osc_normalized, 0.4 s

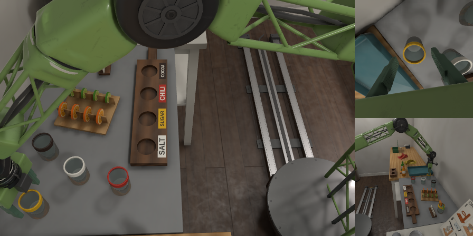R 1006 307 92, 0 0 -100, -12 -99 0, 76. Base. Camera 618 567 881, 4 -56 -83, -100 -9 1

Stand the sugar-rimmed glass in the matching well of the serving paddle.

[-0.004, -0.006, -0.144, 0.000, 0.000, 0.000, -0.47, 0.000, 0.000, 0.000]
